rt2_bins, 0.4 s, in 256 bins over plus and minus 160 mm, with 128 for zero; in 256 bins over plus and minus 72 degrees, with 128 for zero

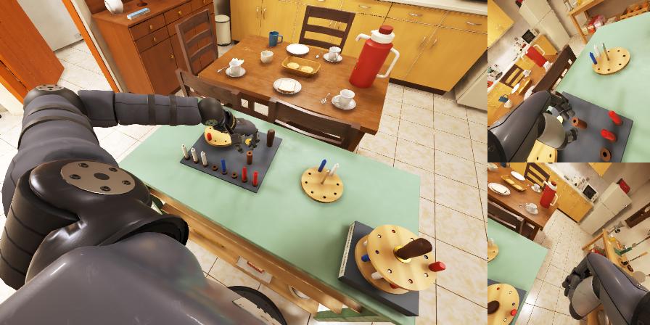R 530 -275 405, 0 0 -100, 100 0 0, 0, tips 21 44 80, 18 48 125, 6 44 75, -10 40 66, -23 39 60. L 489 342 131, 2 0 -100, -95 32 -2, 21, tips 15 -29 124, 24 -65 125, 7 -65 125, -10 -40 66, -21 -39 59. Base. Head 39 52. Camera 108 47 673, 47 38 -79, 63 -78 0

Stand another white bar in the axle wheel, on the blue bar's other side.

0 128 128 128 128 128 128 255 128 128 128 128 128 128 128 128 128 128 128 128 128 128 128 87 193 129 127 129 135 199 128 128 128 128 128 128 128 128 128 128 128 128 128 128 128 128 128 128 128 128
